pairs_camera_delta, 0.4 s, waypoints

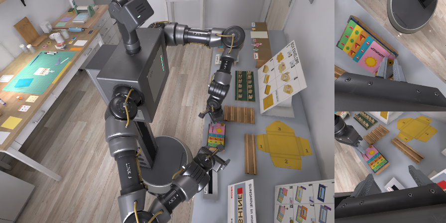R 239 203 888, 56 -2 83, 73 49 -48, 98. L 270 66 1111, 12 61 78, -25 -75 62, 17. Base. Camera 1018, -12 -61 -79

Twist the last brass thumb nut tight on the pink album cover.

R: position x=+1 y=+0 z=-1 rotation rx=+0.0 ry=-0.3 rz=-0.6 | L: position x=+0 y=+0 z=+0 rotation rx=+3.1 ry=+16.1 rz=+20.9 grip=+15 | base forward=+0 left=+0 turn_left=+0.1
